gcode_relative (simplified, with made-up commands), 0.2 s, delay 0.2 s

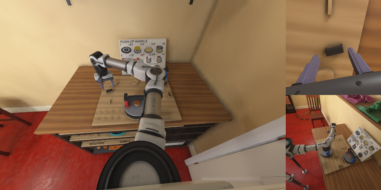R 783 217 73, -1 0 -100, -29 96 0, 62. Base. Head -4 49. Camera 248 -5 568, 66 -5 -75, -7 -100 0

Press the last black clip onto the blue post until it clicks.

G4 P0
